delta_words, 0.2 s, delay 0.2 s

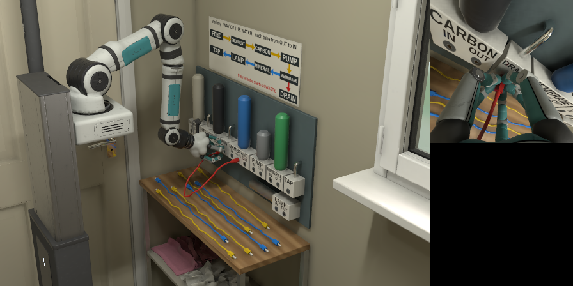R 16 954 2238, 78 46 43, 34 27 -90, 12, tips 0 -13 142, 12 -4 143, 7 11 142, -8 14 143, -16 -7 144. Base. Camera 1956, 0 38 93, 100 1 0

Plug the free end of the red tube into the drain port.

R left 4 down 1 near 2 ccw 1 tipleft 1 close 2t500500500i500500500m499500499r500498499l501501499 B500500500
